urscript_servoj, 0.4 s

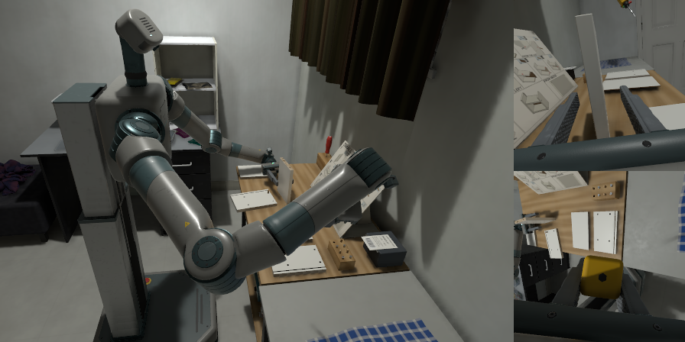R joints 63 63 -39 90 -71 103 -142, 572 -407 393, 0 54 -84, -14 -83 -54, 42. L joints 30 30 -23 44 -50 88 -110, 635 253 85, 17 -99 -1, -99 -17 0, 70. Torso joints 753. Base. Camera 263 -1051 909, 15 86 -50, 99 -15 4
servoj([1.1063, 1.1073, -0.6722, 1.5789, -1.2381, 1.7940, -2.4853]) # right
rq_move(172) # right
servoj([0.5273, 0.5302, -0.4089, 0.7617, -0.8731, 1.5353, -1.9174]) # left
rq_move(116) # left
set_torso([0.753])
set_base([0.000, 0.000, 0.0000])

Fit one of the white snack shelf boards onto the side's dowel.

servoj([1.1074, 1.1076, -0.6717, 1.5787, -1.2368, 1.7949, -2.4847]) # right
rq_move(192) # right
servoj([0.5275, 0.5289, -0.4082, 0.7591, -0.8720, 1.5374, -1.9208]) # left
rq_move(200) # left
set_base([0.000, 0.000, 0.0003])
